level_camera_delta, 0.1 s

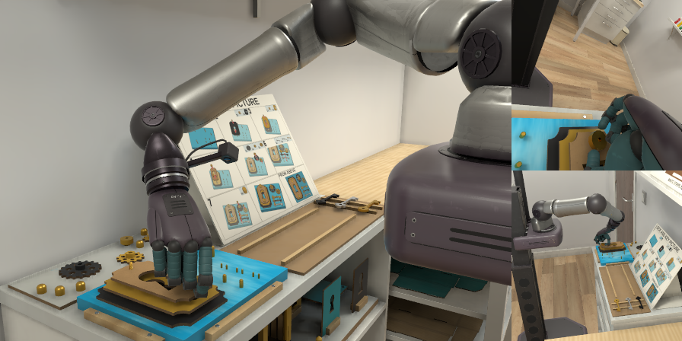R -85 300 607, -1 100 1, 41 1 -91, 18, tips 16 24 106, 17 70 108, 6 43 74, -10 41 66, -21 39 59. Base. Camera 346, 0 22 98, 100 0 0

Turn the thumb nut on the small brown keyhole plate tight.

R501499499499419498494t502504500i501495500m500500500r500500499l500500500 B500500500
